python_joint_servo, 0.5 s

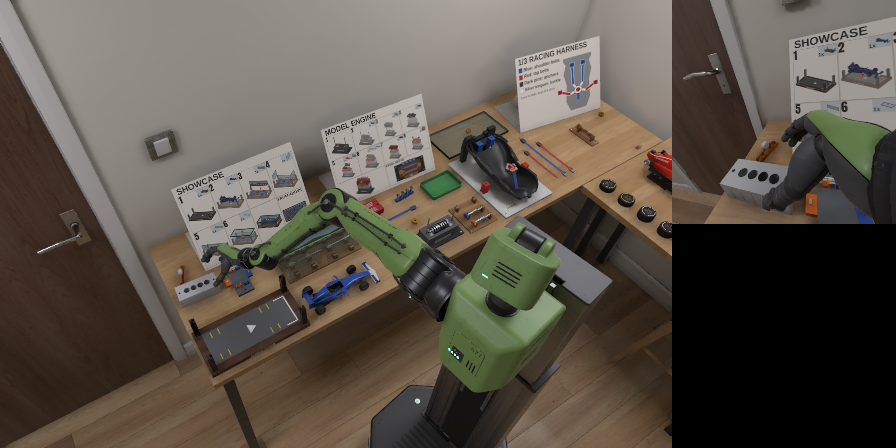R joints -39 78 71 -32 171, 347 -767 91, 66 -22 -72, -23 -97 9, 81, tips 15 -1 125, 23 94 125, 7 95 126, -10 40 66. Torso joints 724. Base. Camera 654 202 1447, -41 -49 -77, -76 65 0
arm.servo_j([-0.686, 1.363, 1.232, -0.550, 2.986])
arm.gripper.move(0.081)
arm.move_thumb(0.015, -0.001, 0.125)
arm.move_index(0.023, 0.094, 0.125)
arm.move_middle(0.007, 0.095, 0.126)
arm.move_ring(-0.010, 0.040, 0.066)
torso.move(0.724)
base.move(0.000, 0.000, 0.000)

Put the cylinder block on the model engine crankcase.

arm.servo_j([-0.556, 1.272, 1.149, -0.478, 2.871])
arm.gripper.move(0.080)
arm.move_index(0.023, 0.095, 0.125)
arm.move_ring(-0.010, 0.041, 0.065)
base.move(0.000, 0.000, -0.001)
